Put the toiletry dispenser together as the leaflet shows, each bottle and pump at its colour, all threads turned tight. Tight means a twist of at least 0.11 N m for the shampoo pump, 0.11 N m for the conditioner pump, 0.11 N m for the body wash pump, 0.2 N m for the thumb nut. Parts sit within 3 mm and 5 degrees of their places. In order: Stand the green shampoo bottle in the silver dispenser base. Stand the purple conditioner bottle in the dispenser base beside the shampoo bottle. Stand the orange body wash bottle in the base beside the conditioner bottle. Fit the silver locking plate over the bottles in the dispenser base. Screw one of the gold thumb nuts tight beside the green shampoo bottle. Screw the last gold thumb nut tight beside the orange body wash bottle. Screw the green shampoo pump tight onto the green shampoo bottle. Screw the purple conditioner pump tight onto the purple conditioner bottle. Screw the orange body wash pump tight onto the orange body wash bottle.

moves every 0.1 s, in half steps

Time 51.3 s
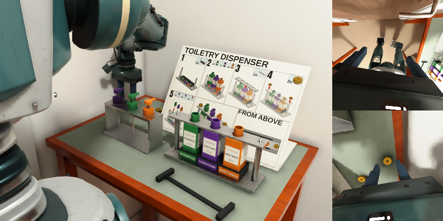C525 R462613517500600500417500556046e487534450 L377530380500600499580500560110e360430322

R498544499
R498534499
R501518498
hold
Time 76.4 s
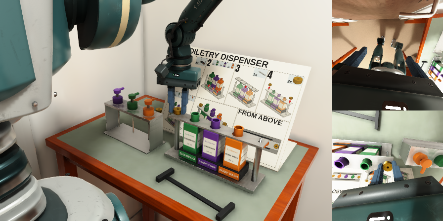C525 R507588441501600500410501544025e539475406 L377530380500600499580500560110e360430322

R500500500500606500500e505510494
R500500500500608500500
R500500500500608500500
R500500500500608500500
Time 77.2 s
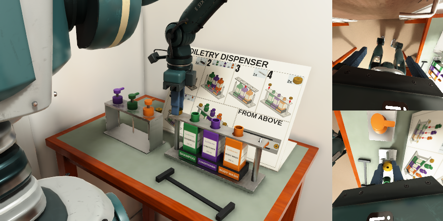C525 R507588442500600500547500588025e541478404 L377530380500600499580500560110e360430322

R502502501498608499500
R503502499498608499500e505508494
R503502499500608500500
R503502499500606500500
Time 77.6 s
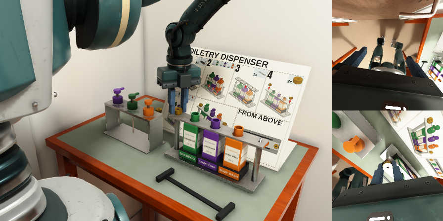C525 R507588442501600500596499527025e541479403 L377530380500600499580500560110e360430322

R503502499498608499500
R503502499498608499500e504508495
R501502498500608500500
R501502498500608500500
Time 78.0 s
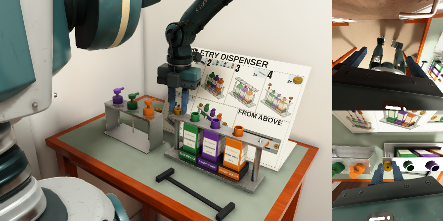C525 R507588442501600500586499450025e542480402 L377530380500600499580500560110e360430322

R501502498500608500500
R501502498500608500500e505508494
R501502498499606502500
R501502498499606502500
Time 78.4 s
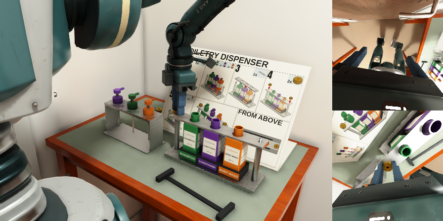C525 R507588442501600500524499403025e543481401 L377530380500600499580500560110e360430322

R501502498500608500500
R501502498498608499500e504510495
R501502498498600499500
R500502500500562500500
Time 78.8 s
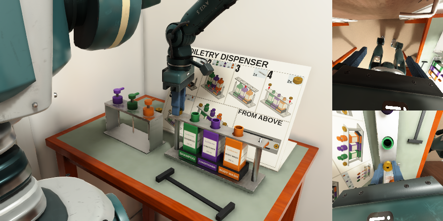C525 R507588442501600499452500412025e543482400 L377530380500600499580500560110e360430322

R500500500500524500500
hold
hold
R500500500500488500511
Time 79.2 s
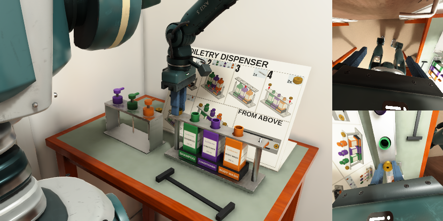C525 R507588442501600499449500414025e543482400 L377530380500600499580500560110e360430322

R500500500500472500500
R500500500500440500500
R499500502500412500500
R499500502500400500500e498500504
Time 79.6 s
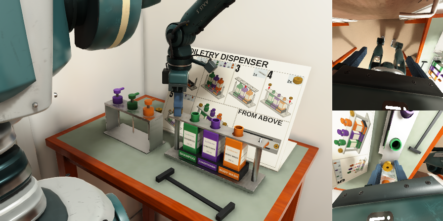C525 R507588442501600499496499400036e543481401 L377530380500600499580500560110e360430322

R499502502500396500500
R499500502500396500500
R500500500500396500500
R500500500500396500500
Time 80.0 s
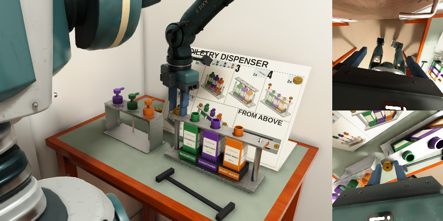C525 R507588442501600499568499427036e542480402 L377530380500600499580500560110e360430322

R500500500500396500500e499498502
R500500500500396500500
R499500502500396500500
R498500499500398500500
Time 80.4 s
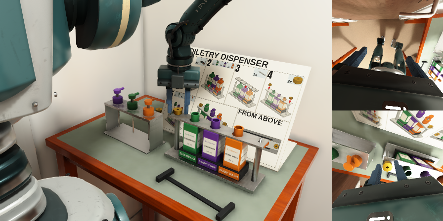C525 R507588442501600499600499496036e541479403 L377530380500600499580500560110e360430322

R498500499500396500500e499498502
R500500500500396500500
R500500500500396500500
R500500500500396500500
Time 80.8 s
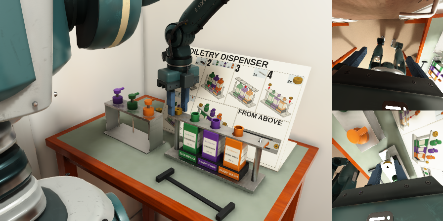C525 R507588442501600499574499567036e541478404 L377530380500600499580500560110e360430322

R498500499500396500500e496496503
R500500500500396500500
R501500498500396500500
R501500498500396500500e499496502
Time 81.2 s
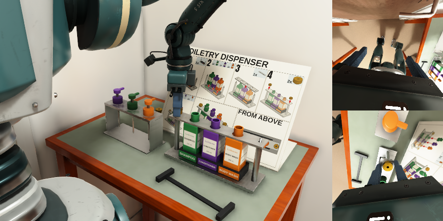C525 R507588442501600499506500600036e540477405 L377530380500600499580500560110e360430322

R498500499499396502500
R500500500499396502500
R500500500500396500500
R500500500501396498500
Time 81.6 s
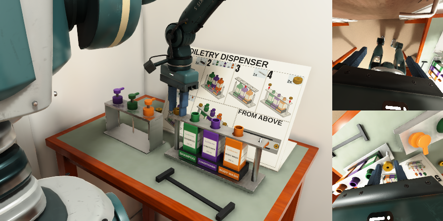C525 R507588442501600499434501575036e539476406 L377530380500600499580500560110e360430323

R501500498500396500500e498498499
R501500498500396500500
R502500501500402500480
R500500500500428500500
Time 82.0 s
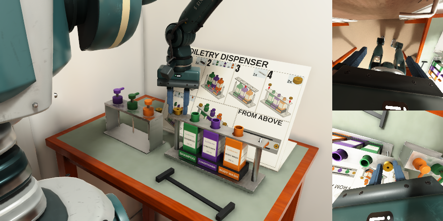C525 R507588441501600499401501511027e539475406 L377530380500600499580500560110e360430322

R500500500500460500500
hold
R501500498500510500500
R500500500500550500500
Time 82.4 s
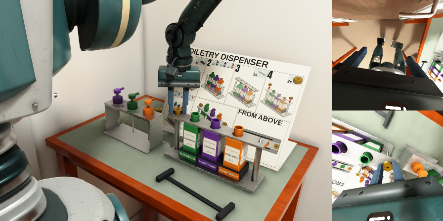C525 R507588442501600499400501508026e538475407 L377530380500600499580500560110e360430322

R500500500500586500500e507508495
R500500500500602500500
R500500500500606500500
R500500500500606500500
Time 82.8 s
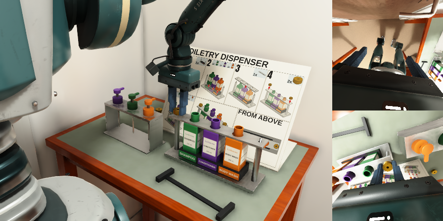C525 R507588442501600500433501574026e539476406 L377530380500600499580500560110e360430323

R500500500500606500500
R500500500500606500500e505508494
R500500500500606500500
R500500500500606500500
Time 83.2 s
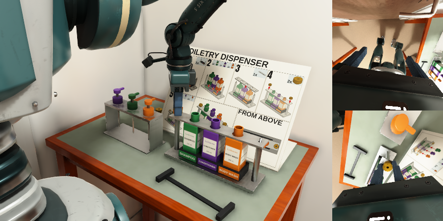C525 R507588442501600499506500600026e540477405 L377530380500600499580500560110e360430322

R500500500500606500500
R500500500500604500500
R502500501500606500500e506508492
R502500501500606500500
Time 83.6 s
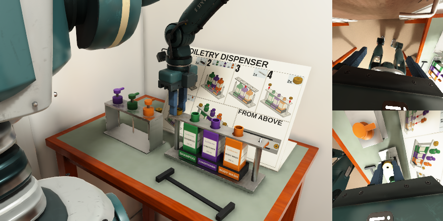C525 R507588442501600499576500565026e541478404 L377530380500600499580500560110e360430322

R502500501500604500500
R502500501500604500500
R502500501500606500500e505506494
R503500499500608500500
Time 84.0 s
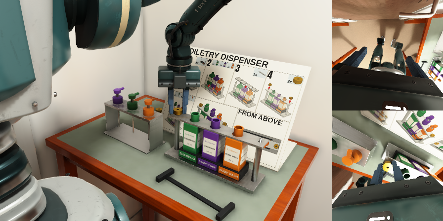C525 R507588442501600499600499493026e541479403 L377530380500600499580500560110e360430322

R503500499500606500500
R503500499500606500500
R503500499500602500500e504508493
R501500498500584500500
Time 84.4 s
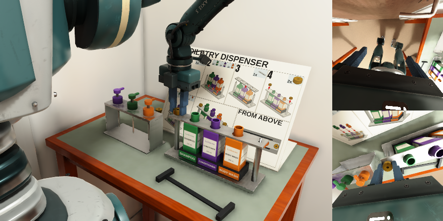C525 R507588442501600499567499426026e542480402 L377531380500600499580500560110e360430322

R501500498500568500500
R501500498500558500500
R501500498500552500500
R501500498500532500500
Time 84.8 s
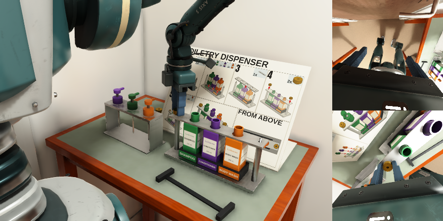C525 R507588442501600499532499405026e542481402 L377530380500600499580500560110e360430322

hold
hold
R500500500500514500500
R500500500500528500500
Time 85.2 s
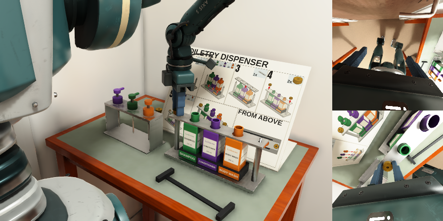C525 R507588442501600499523499403026e542481402 L377530380500600499580500560110e360430322

R501500498500532500500
R501500498500530500500
R501500498500520500500e502506496
hold
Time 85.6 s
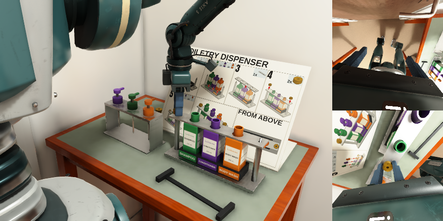C525 R507588442501600499505499400026e543481401 L377530380500600499580500560110e360430322

hold
R500500500500514500500
R500500500500526500500
R502500501500520500500
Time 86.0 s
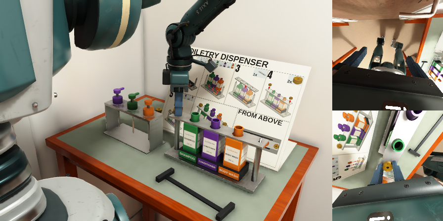C525 R507588442501600499495499400026e543482401 L377530380500600499580500560110e360430322

hold
R500500500
hold
R500500500500504500500
R500500500500518500500
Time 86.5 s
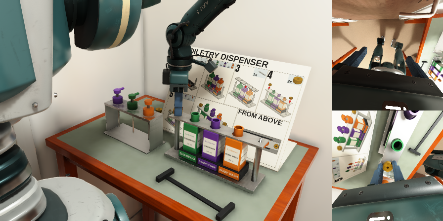C525 R507588442501600499491499400026e543482401 L377530380500600499580500560110e360430322

R500500500500532500500
R500500500500526500500
hold
hold
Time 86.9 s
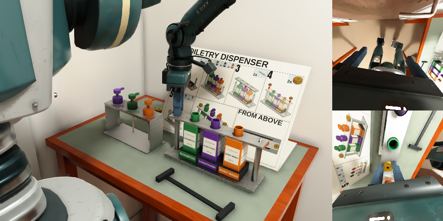C525 R507588442501600499477499403025e543482401 L377530380500600499580500560110e360430322

R500500500500514500500
R500500500500528500500
R500500500500532500500
R500500500500530500500
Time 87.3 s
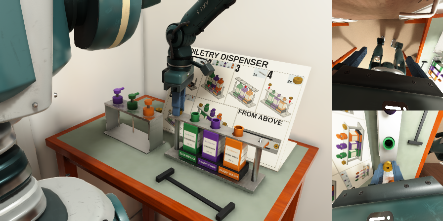C525 R507588441501600499459500409025e543482401 L377530380500600499580500560110e360430322

R500500500500520500500e505506494
hold
hold
hold
R500500500500506500500
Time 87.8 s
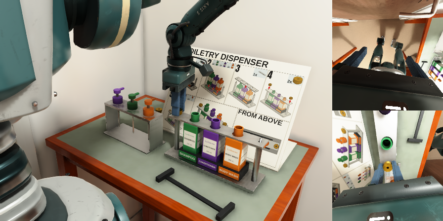C525 R507588441501600499454500411024e543483400 L377530380500600499580500560110e360430322

R500500500500512500500
hold
hold
R500500500500504500512
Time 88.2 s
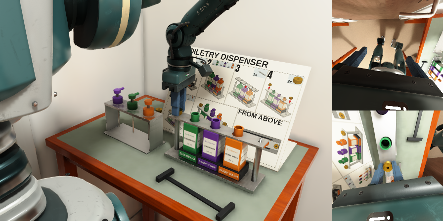C525 R507588441501600499450500413024e543483400 L377530380500600499580500560110e360430322

hold
hold
hold
hold
hold
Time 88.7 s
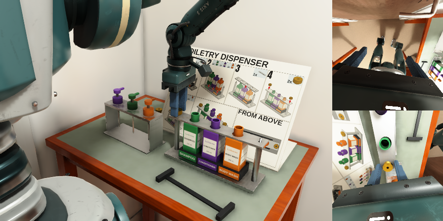C525 R507588441501600499449500414036e543483400 L377530380500600499580500560110e360430322

R498464504500484500510
R497432510500466500500
R490432531500452500500
R481450553500440500500
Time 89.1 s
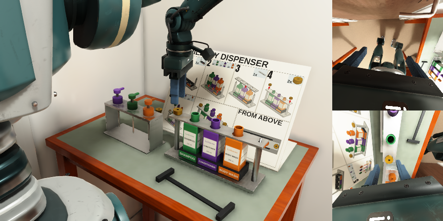C525 R507578445501600499469500405046e543480396 L377530380500600499580500560110e360430322

R468478575500430500500
R460498587502424501500
R452508590502424501500
R448508588503424499500
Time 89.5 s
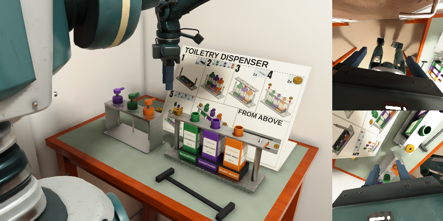C525 R498575463500600500523500403046e541488410 L377530380500600499580500560110e360430322

R446510587503422499500
R448510588502422501500
R452512590500422500500
R459512593503422499500
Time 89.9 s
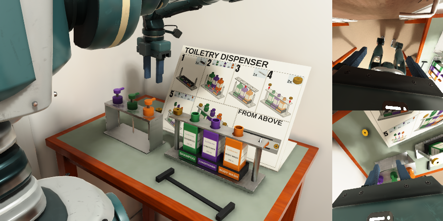C525 R487578482500600499573499432046e533502427 L377530380500600499580500560110e360430322

R476514595503422499500
R496518596503422499500
R517532588502422501500
R534550577502422501500
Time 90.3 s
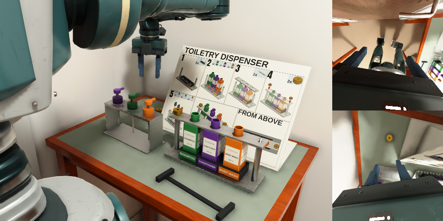C525 R486583502500600499599500483046e522513438 L377530380500600499580500560110e360430322

R537570556503422499500e461530525
R533588538504426500500e465528521
R523594525504442500500e465536516
R515590514503460499500
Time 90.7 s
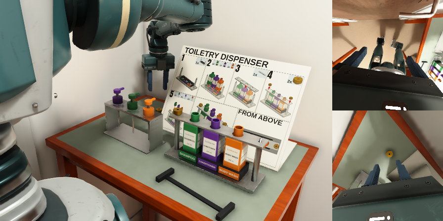C525 R492600511499600499594501535046e513521444 L377530380500600499580500560110e360430322

R509572504501480498500
R505548503503494499500
R502522501
hold
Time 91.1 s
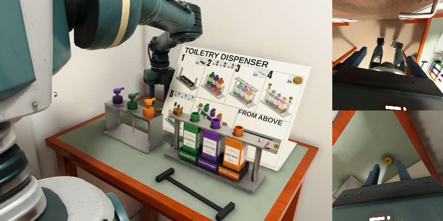C525 R493611512500600500590500543046e509526445 L377530380500600499580500560110e360430322

R500500500
hold
hold
R500520500
R501540503
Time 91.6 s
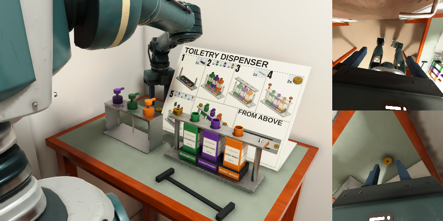C525 R493613512500600500590500543046e508527445 L377530380500600499580500560110e360430322

R499544502
R499534502
R502518501
hold
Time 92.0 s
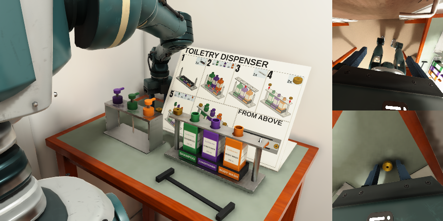C525 R493620512500600500590500543046e503532446 L377530380500600499580500560110e360430322

hold
hold
R500500500500500500474
hold
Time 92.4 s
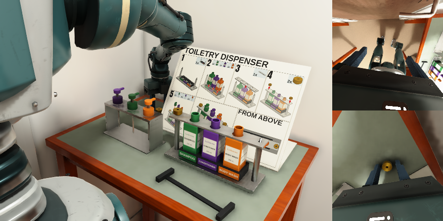C525 R493620512500600500590500543039e503531446 L377530380500600499580500560110e360430322

hold
hold
hold
hold
R500500500500500500495
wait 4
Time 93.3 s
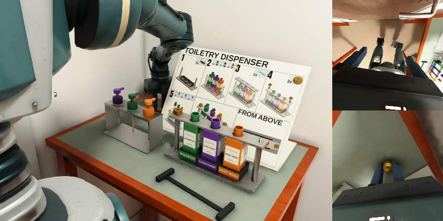C525 R493620512500600500590500543025e503531445 L377530380500600499580500560110e360430322

R498470499500484500500
R497442496500464500500
R496430489501448498500
R490432480500436500500
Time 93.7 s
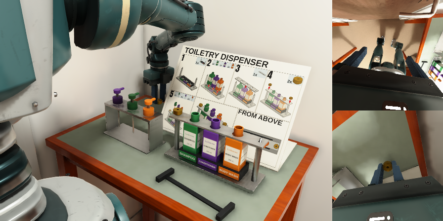C525 R492609510500600500573499568025e510525444 L377530380500600499580500560110e360430322

R483436472500430500500
R477440464500428500500
R475444459500430500500
R475446456500430500500
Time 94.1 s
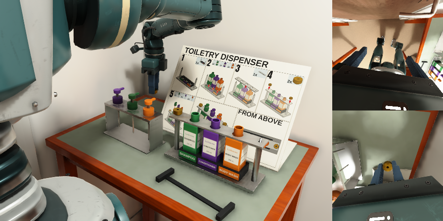C525 R487596502500600500528500596025e519517440 L377530380500600499580500560110e360430322

R473448456500430500500
R473448456500430500500
R475448456500430500500
R475450456500434500500
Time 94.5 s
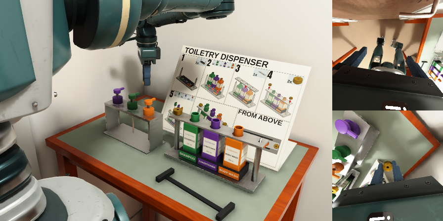C525 R482584493500600501476499597025e525511436 L377530380500600499580500560110e360430322

R475454461498454499500
R480460468498478499500
R489478481
hold
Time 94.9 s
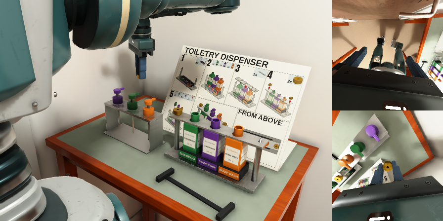C525 R478578487500600500461500592025e528508433 L377530380500600499580500560110e360430322

R500500500
hold
R500500500
B500500494
